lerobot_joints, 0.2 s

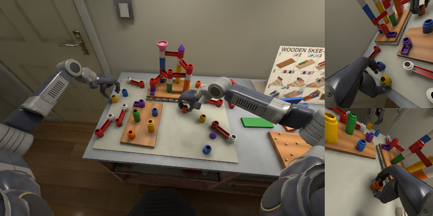R joints 50 76 -98 89 80 -45 -7, 537 -148 858, 0 0 -100, 70 71 0, 24, tips 16 29 123, 24 68 125, 6 69 124, -10 40 61, -21 40 55. L joints 43 71 -72 60 86 -64 -36, 631 243 895, 0 0 -100, -71 71 0, 42, tips 15 -19 124, 23 -75 125, 6 -75 125, -10 -40 66, -21 -39 59. Torso joints 552. Base. Camera 110 -4 1407, 62 -3 -78, -5 -100 0
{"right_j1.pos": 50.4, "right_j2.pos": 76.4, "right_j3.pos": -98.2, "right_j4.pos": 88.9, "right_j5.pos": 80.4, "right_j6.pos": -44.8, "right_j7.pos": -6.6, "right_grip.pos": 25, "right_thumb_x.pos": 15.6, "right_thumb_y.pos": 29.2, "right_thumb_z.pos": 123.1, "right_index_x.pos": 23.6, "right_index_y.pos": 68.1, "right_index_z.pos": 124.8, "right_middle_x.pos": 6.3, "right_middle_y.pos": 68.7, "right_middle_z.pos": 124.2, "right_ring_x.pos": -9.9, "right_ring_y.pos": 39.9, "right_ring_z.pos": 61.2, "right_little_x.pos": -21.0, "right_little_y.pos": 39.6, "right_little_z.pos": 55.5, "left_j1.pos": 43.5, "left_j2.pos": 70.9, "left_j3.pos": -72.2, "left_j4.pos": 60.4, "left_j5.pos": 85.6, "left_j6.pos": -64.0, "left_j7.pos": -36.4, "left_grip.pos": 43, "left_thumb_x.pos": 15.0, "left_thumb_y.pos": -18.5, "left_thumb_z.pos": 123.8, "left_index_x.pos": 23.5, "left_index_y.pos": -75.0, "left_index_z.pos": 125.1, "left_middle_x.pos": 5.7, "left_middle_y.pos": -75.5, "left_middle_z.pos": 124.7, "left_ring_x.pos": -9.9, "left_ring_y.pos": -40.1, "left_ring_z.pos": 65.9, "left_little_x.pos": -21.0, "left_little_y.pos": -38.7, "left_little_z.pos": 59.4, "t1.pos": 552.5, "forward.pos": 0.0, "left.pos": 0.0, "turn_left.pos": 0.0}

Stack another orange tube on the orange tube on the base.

{"right_j1.pos": 50.5, "right_j2.pos": 78.0, "right_j3.pos": -96.5, "right_j4.pos": 90.1, "right_j5.pos": 81.5, "right_j6.pos": -46.7, "right_j7.pos": -6.0, "right_grip.pos": 10, "right_thumb_x.pos": 16.6, "right_thumb_y.pos": 46.3, "right_thumb_z.pos": 118.1, "right_index_x.pos": 22.6, "right_index_y.pos": 59.2, "right_index_z.pos": 122.9, "right_middle_x.pos": 6.3, "right_middle_y.pos": 58.8, "right_middle_z.pos": 121.2, "right_ring_x.pos": -9.9, "right_ring_y.pos": 39.9, "right_ring_z.pos": 58.2, "right_little_x.pos": -21.0, "right_little_y.pos": 40.6, "right_little_z.pos": 53.5, "left_j1.pos": 43.5, "left_j2.pos": 70.9, "left_j3.pos": -72.2, "left_j4.pos": 60.5, "left_j5.pos": 85.6, "left_j6.pos": -64.0, "left_j7.pos": -36.4, "left_grip.pos": 44, "left_thumb_x.pos": 14.8, "left_thumb_y.pos": -18.4, "left_thumb_z.pos": 123.8, "left_index_x.pos": 23.5, "left_index_y.pos": -75.0, "left_index_z.pos": 125.1, "left_middle_x.pos": 5.7, "left_middle_y.pos": -75.5, "left_middle_z.pos": 124.7, "left_ring_x.pos": -9.9, "left_ring_y.pos": -40.2, "left_ring_z.pos": 66.0, "left_little_x.pos": -20.9, "left_little_y.pos": -38.8, "left_little_z.pos": 58.5, "t1.pos": 552.5, "forward.pos": 0.0, "left.pos": 0.0, "turn_left.pos": 0.0}
